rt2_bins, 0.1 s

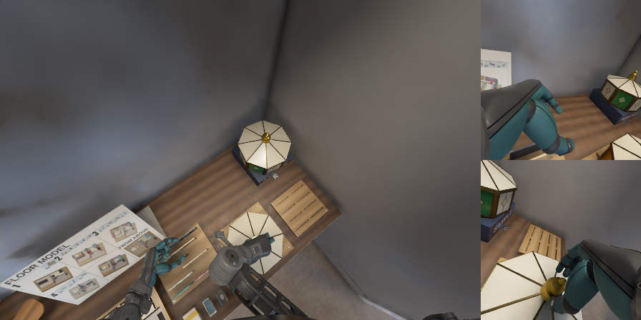R 188 -65 954, 1 -4 -100, 22 -97 4, 45, tips 15 17 124, 24 76 126, 7 76 125, -10 40 65. L 199 216 988, 27 -69 -67, -93 -36 0, 32, tips 15 -14 124, 15 -79 126, 6 -44 74, -10 -40 66. Base. Head -7 69. Camera 216 -7 1739, 36 -4 -93, -12 -99 0

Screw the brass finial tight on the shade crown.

0 128 129 128 128 126 167 141 128 128 128 128 128 128 128 128 128 128 128 128 128 128 128 128 128 128 169 128 128 128 128 128 128 128 128 128 128 128 128 128 128 128 128 128
